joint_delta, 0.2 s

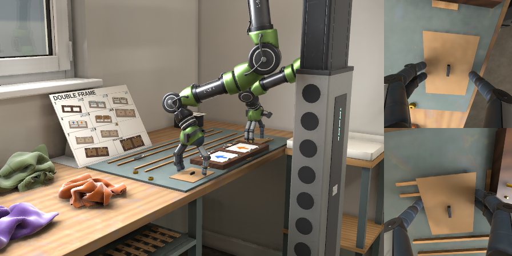R joints -8 -19 85 -40 -79 -71, 275 -263 25, -6 0 -100, 0 100 0, 98, tips 0 -57 145, 12 57 147, -12 60 146. L joints 22 -17 85 -13 -107 -20, 227 305 34, 0 0 -100, -100 -3 0, 80, tips 0 49 146, 12 -49 147, -12 -48 147. Torso joints 825. Base. Camera -673 1575 508, 57 -80 -21, -82 -58 0

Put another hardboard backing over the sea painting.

R495502496498496505496t500499500i500499500m500492501 L500504486501511503502t500501500i500499500m500500500 B500500500
